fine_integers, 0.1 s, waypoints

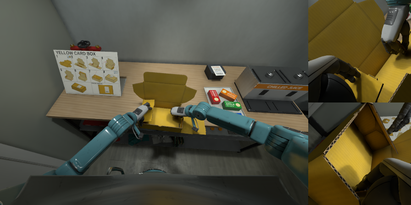R 479 -142 779, 30 -10 -95, 36 93 1, 0, tips 15 37 125, 21 50 125, 4 52 124. L 434 48 850, 24 -14 -96, -85 44 -28, 94, tips 15 8 124, 22 -101 125, 4 -101 125. Base. Head 0 54. Camera 114 1 1432, 58 0 -81, 0 -100 0
47894,-14236,77929,5173,27789,-683,0,1510,3661,12460,2061,5006,12518,426,5174,12384,43411,4803,84982,-15474,25528,-3789,9393,1534,765,12444,2153,-10140,12535,376,-10118,12543,0,0,0,-2,9504

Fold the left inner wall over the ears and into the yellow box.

47736,-14583,77107,5114,27860,-853,29,1603,4875,12063,2014,4350,12281,425,5229,12376,43776,4909,86117,-14971,27359,-536,9134,1534,671,12412,2186,-10149,12536,382,-10167,12534,-33,44,0,29,9504
